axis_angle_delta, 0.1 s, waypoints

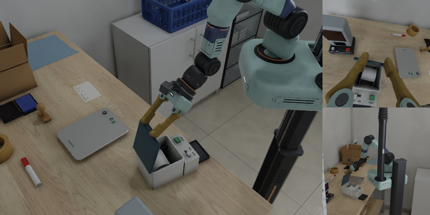R 407 216 231, 62 40 -67, 54 -84 0, 39. Camera 344 747 796, 5 -73 -68, -100 -7 1

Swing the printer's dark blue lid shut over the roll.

position: -5.3 -3.4 -4.0; rotation: -0.69 0.72 -0.05 0.9; gripper: 3.1
